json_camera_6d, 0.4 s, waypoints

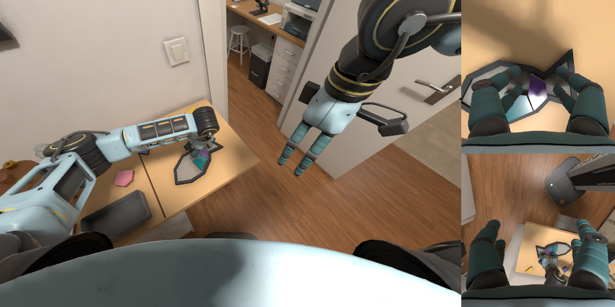R 162 -20 331, 0 53 85, -65 65 -40, 112, tips 19 -66 131, 19 66 131, -19 66 131, -19 -66 131. L -131 -29 645, -27 28 92, 68 -62 39, 53, tips 19 35 131, 19 -34 131, -19 -34 131, -19 34 131. Base. Camera 572, 0 -52 -85
{"right": {"position": [0.162, -0.020, 0.331], "rotation": [0.761, 0.550, -0.345, -0.649, 0.648, -0.399], "gripper": 0.112, "thumb": [0.019, -0.066, 0.131], "index": [0.019, 0.066, 0.131], "middle": [-0.019, 0.066, 0.131], "ring": [-0.019, -0.066, 0.131]}, "left": {"position": [-0.131, -0.029, 0.645], "rotation": [-0.677, -0.736, 0.023, 0.684, -0.617, 0.388], "gripper": 0.053, "thumb": [0.019, 0.035, 0.131], "index": [0.019, -0.034, 0.131], "middle": [-0.019, -0.034, 0.131], "ring": [-0.019, 0.034, 0.131]}, "base": [0.000, 0.000, 0.000]}

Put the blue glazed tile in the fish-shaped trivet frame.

{"right": {"position": [0.163, -0.020, 0.332], "rotation": [0.756, 0.555, -0.348, -0.655, 0.642, -0.399], "gripper": 0.112, "thumb": [0.019, -0.066, 0.131], "index": [0.019, 0.066, 0.131], "middle": [-0.019, 0.066, 0.131], "ring": [-0.019, -0.066, 0.131]}, "left": {"position": [-0.201, -0.050, 0.611], "rotation": [-0.567, -0.776, 0.276, 0.817, -0.486, 0.310], "gripper": 0.055, "thumb": [0.019, 0.036, 0.131], "index": [0.019, -0.035, 0.131], "middle": [-0.019, -0.036, 0.131], "ring": [-0.019, 0.035, 0.131]}, "base": [0.000, 0.000, 0.000]}
